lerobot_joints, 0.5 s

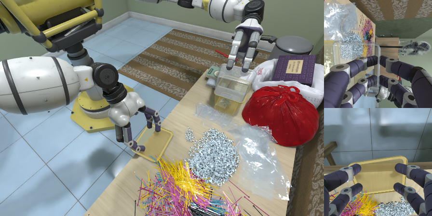R joints 103 32 -113 111 68 -64 -7, 745 -153 437, 34 6 -94, -5 100 4, 88, tips 30 -57 234, 29 57 235, -29 56 235, -29 -57 235. L joints 75 42 -64 67 -40 59 -77, 956 231 664, 23 -93 -28, 3 -28 96, 0, tips 30 11 233, 29 -10 233, -29 -10 233, -29 10 233. Torso joints 259. Camera 1078 -365 1080, -45 46 -77, 78 63 -7
{"right_j1.pos": 103.5, "right_j2.pos": 32.0, "right_j3.pos": -112.5, "right_j4.pos": 110.5, "right_j5.pos": 67.7, "right_j6.pos": -63.9, "right_j7.pos": -6.5, "right_grip.pos": 44, "right_thumb_x.pos": 29.5, "right_thumb_y.pos": -56.5, "right_thumb_z.pos": 234.4, "right_index_x.pos": 29.5, "right_index_y.pos": 57.3, "right_index_z.pos": 234.7, "right_middle_x.pos": -29.5, "right_middle_y.pos": 56.4, "right_middle_z.pos": 234.8, "right_ring_x.pos": -29.5, "right_ring_y.pos": -56.8, "right_ring_z.pos": 234.7, "left_j1.pos": 74.8, "left_j2.pos": 42.3, "left_j3.pos": -63.6, "left_j4.pos": 66.7, "left_j5.pos": -40.3, "left_j6.pos": 59.1, "left_j7.pos": -77.5, "left_grip.pos": 0, "left_thumb_x.pos": 29.8, "left_thumb_y.pos": 10.8, "left_thumb_z.pos": 233.1, "left_index_x.pos": 29.5, "left_index_y.pos": -10.1, "left_index_z.pos": 233.0, "left_middle_x.pos": -29.5, "left_middle_y.pos": -10.3, "left_middle_z.pos": 233.2, "left_ring_x.pos": -29.5, "left_ring_y.pos": 10.3, "left_ring_z.pos": 233.2, "t1.pos": 258.7}

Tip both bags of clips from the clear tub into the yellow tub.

{"right_j1.pos": 103.7, "right_j2.pos": 32.7, "right_j3.pos": -112.4, "right_j4.pos": 112.8, "right_j5.pos": 67.1, "right_j6.pos": -64.8, "right_j7.pos": -5.1, "right_grip.pos": 44, "right_thumb_x.pos": 29.5, "right_thumb_y.pos": -57.1, "right_thumb_z.pos": 234.2, "right_index_x.pos": 29.5, "right_index_y.pos": 57.5, "right_index_z.pos": 235.1, "right_middle_x.pos": -29.5, "right_middle_y.pos": 56.8, "right_middle_z.pos": 234.9, "right_ring_x.pos": -29.5, "right_ring_y.pos": -56.8, "right_ring_z.pos": 234.9, "left_j1.pos": 84.9, "left_j2.pos": 40.9, "left_j3.pos": -72.2, "left_j4.pos": 69.2, "left_j5.pos": -51.6, "left_j6.pos": 59.4, "left_j7.pos": -64.8, "left_grip.pos": 0, "left_thumb_x.pos": 30.4, "left_thumb_y.pos": -15.1, "left_thumb_z.pos": 219.1, "left_index_x.pos": 28.5, "left_index_y.pos": 24.0, "left_index_z.pos": 215.0, "left_middle_x.pos": -30.5, "left_middle_y.pos": 30.7, "left_middle_z.pos": 208.2, "left_ring_x.pos": -30.5, "left_ring_y.pos": -26.7, "left_ring_z.pos": 213.2, "t1.pos": 258.7}
